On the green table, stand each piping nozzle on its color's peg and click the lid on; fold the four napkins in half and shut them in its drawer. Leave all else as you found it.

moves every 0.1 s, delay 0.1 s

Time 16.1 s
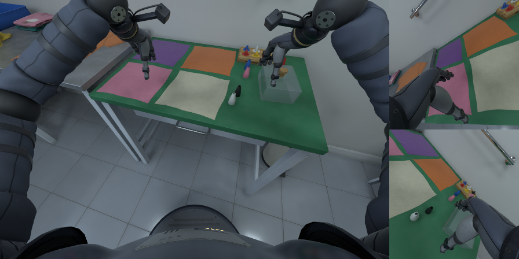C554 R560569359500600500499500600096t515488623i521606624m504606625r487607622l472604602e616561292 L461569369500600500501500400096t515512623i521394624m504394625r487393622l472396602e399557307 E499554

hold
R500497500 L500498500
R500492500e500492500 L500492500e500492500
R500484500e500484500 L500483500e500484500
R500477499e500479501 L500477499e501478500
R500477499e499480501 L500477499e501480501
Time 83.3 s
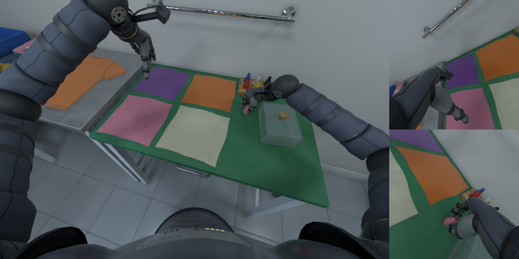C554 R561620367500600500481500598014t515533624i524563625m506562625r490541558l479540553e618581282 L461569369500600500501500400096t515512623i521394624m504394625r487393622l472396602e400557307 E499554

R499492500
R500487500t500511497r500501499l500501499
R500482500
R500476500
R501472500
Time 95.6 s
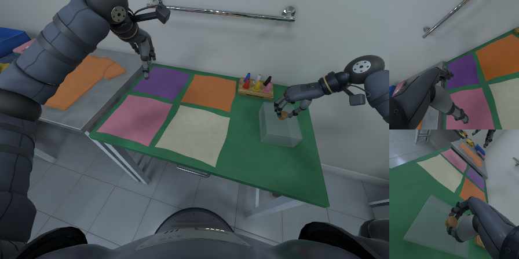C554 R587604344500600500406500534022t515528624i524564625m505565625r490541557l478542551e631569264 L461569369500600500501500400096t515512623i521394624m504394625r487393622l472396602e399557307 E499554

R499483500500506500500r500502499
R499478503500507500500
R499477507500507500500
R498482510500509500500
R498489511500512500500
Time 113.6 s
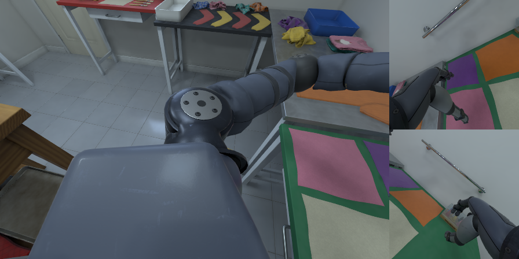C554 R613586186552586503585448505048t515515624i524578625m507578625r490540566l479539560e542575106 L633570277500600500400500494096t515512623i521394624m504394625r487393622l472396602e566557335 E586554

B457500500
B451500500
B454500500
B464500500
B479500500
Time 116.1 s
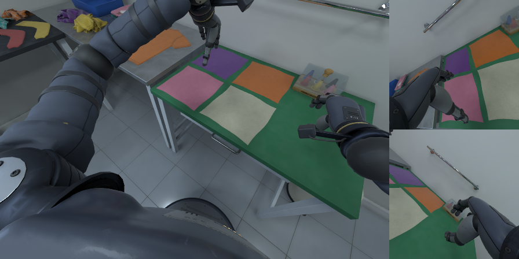C557 R582585324515585550525448582048t515515624i524578625m507578625r490540566l479539560e632574232 L504569375500600500471500404096t515512623i521394624m504394625r487393622l472396602e426556333 E516557

E453502
hold
hold
hold
hold
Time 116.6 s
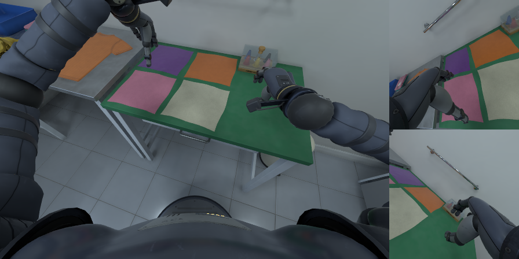C557 R553585344501585552501448585048t515515624i524578625m507578625r490540566l479539560e627574269 L463568370500600500499500400096t515512623i521394624m504394625r487393622l472396602e401556309 E500557

hold
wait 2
B500500495
B499500488
B498500479
B497500470
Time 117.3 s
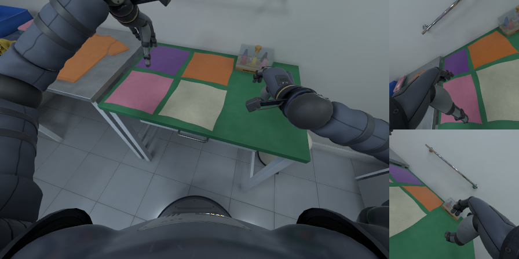C557 R553585344501585552501448585048t515515624i524578625m507578625r490540566l479539560e627574270 L463568370500600500499500400096t515512623i521394624m504394625r487393622l472396602e400556308 E500557

R501500499 B497500461
L502500500 B497500454
R501500500 B496500448
B495500441
R501499499 B495500435
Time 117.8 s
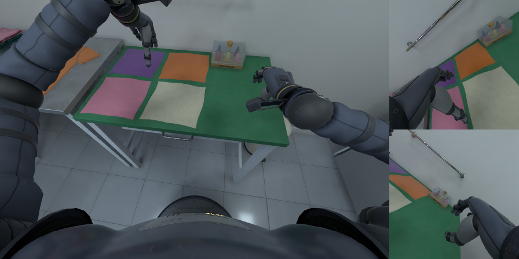C557 R553585344501585552501448585048t515515624i524578625m507578625r490540566l479539560e627574269 L464569370500600500499500400096t515512623i521394624m504394625r487393622l472396602e401556309 E500557

B495500430
L501499500 B494500427
B493500423
R500500499 B493500421
B494500419
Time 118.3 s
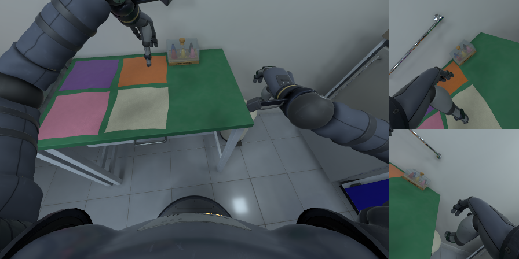C557 R553585344500585552501448585048t515515624i524578625m507578625r490540566l479539560e628574269 L464568371500600500499500400096t515512623i521394624m504394625r487393622l472396602e401556309 E500557

B494501418
R500500500 B494501419
B493501421
B494500424
B494500427
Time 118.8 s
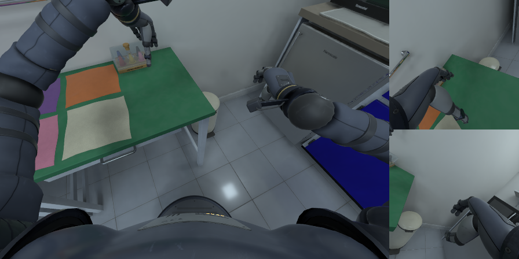C557 R554585344500585552501448585048t515515624i524578625m507578625r490540566l479539560e628574269 L464568371500600500499500400096t515512623i521394624m504394625r487393622l472396602e401556310 E500557

B494500431
B495500435
B496500441
L499500500 B496500449
B496500456
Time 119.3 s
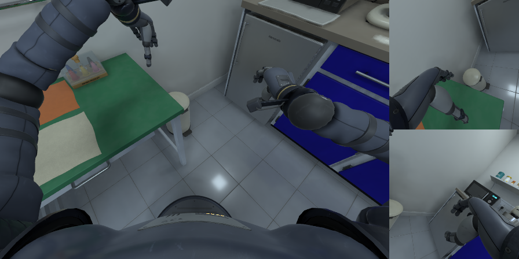C557 R553585344500585552501448585048t515515624i524578625m507578625r490540566l479539560e626574272 L464568371500600500499500400096t515512623i521394624m504394625r487393622l472396602e399556308 E500557

R498500500 B497500464
L499500499 B497500472
B498500480
L498500500 B499500488
R499499501 L498500500
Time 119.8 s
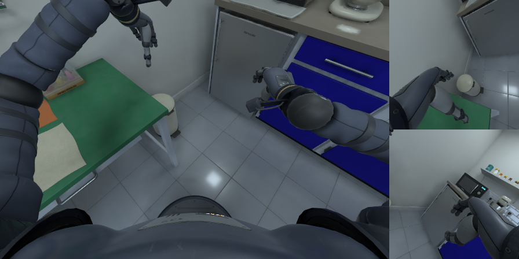C557 R553585344500585552501448585048t515515624i524578625m507578625r490540566l479539560e627574269 L464568370500600500499500400096t515512623i521394624m504394625r487393622l472396602e401556309 E500557

hold
R499500500 B500500499
B500500496
B500500494
B499500493
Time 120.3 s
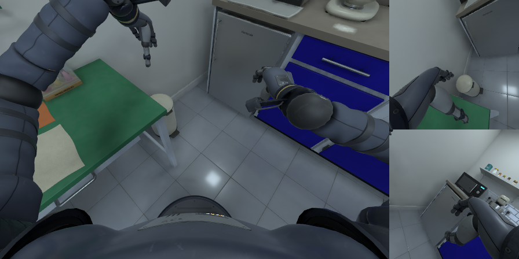C557 R553585344501585552501448585048t515515624i524578625m507578625r490540566l479539560e627574270 L463568370500600500499500400096t515512623i521394624m504394625r487393622l472396602e400556309 E500557

B499500491
B499500490
B499500489
B499500488
B499500486
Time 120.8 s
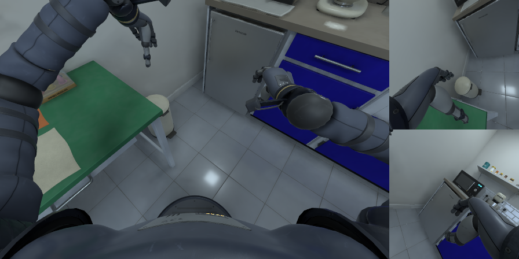C557 R553585344500585552501448585048t515515624i524578625m507578625r490540566l479539560e627574270 L463568370500600500499500400096t515512623i521394624m504394625r487393622l472396602e400556309 E500557

B499500486
B499500485
B499500484
B499500484
B499500484
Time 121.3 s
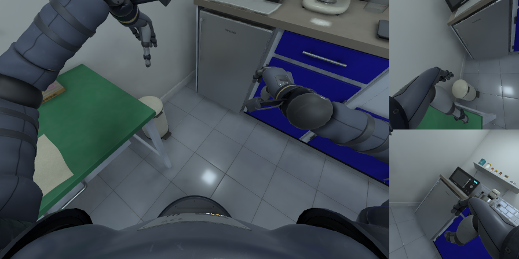C557 R553585344500585552501448585048t515515624i524578625m507578625r490540566l479539560e627574270 L463568370500600500499500400096t515512623i521394624m504394625r487393622l472396602e401556309 E500557

B498500483
B498500482
B499500482
B499500483
B498500483
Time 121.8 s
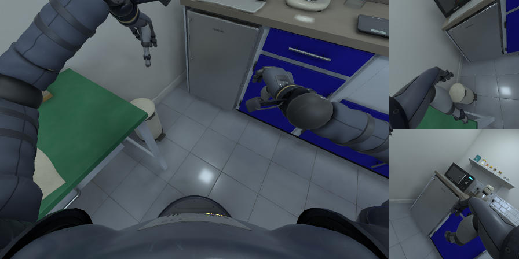C557 R553585344500585552501448585048t515515624i524578625m507578625r490540566l479539560e627574271 L463568370500600500499500400096t515512623i521394624m504394625r487393622l472396602e400556309 E500557

B498500483
B499500483
B499500484
B499500485
B499500486
